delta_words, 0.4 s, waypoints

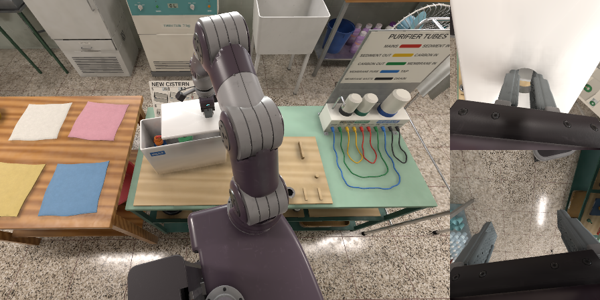R 418 547 -282, 0 100 0, -24 0 97, 94. L -65 652 540, 2 100 0, -16 0 99, 21. Base. Head 76 60. Camera 998, 0 87 50, 100 0 0

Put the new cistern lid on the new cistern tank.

R near 1 tipaway 0 L left 103 down 6 near 11 ccw 2 tipleft 1 open 20 B500500500
